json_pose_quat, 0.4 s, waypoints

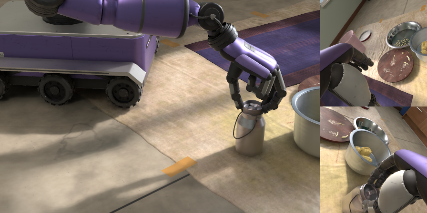R 746 -487 180, 0 0 -100, 100 0 0, 54, tips 27 42 217, 42 121 219, 11 123 219, -17 76 98, -39 74 89. L 774 -34 445, 0 0 -100, -100 0 0, 168, tips 26 18 216, 37 -182 218, 7 -183 219, -22 -184 213, -49 -181 180. Camera 676 -2007 1014, -13 86 -49, 99 14 -3
{"right": {"position": [0.746, -0.487, 0.180], "rotation": [0.001, -0.707, -0.708, -0.001], "gripper": 0.054, "thumb": [0.027, 0.042, 0.217], "index": [0.042, 0.121, 0.219], "middle": [0.011, 0.123, 0.219], "ring": [-0.017, 0.076, 0.098], "little": [-0.039, 0.074, 0.089]}, "left": {"position": [0.774, -0.034, 0.445], "rotation": [0.001, 0.707, -0.707, -0.001], "gripper": 0.168, "thumb": [0.026, 0.018, 0.216], "index": [0.037, -0.182, 0.218], "middle": [0.007, -0.183, 0.219], "ring": [-0.022, -0.184, 0.213], "little": [-0.049, -0.181, 0.180]}}

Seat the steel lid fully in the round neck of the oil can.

{"right": {"position": [0.745, -0.487, 0.180], "rotation": [0.000, -0.707, -0.708, -0.001], "gripper": 0.061, "thumb": [0.027, 0.037, 0.218], "index": [0.042, 0.125, 0.219], "middle": [0.011, 0.128, 0.219], "ring": [-0.018, 0.076, 0.097], "little": [-0.038, 0.073, 0.089]}, "left": {"position": [0.775, -0.035, 0.445]}}
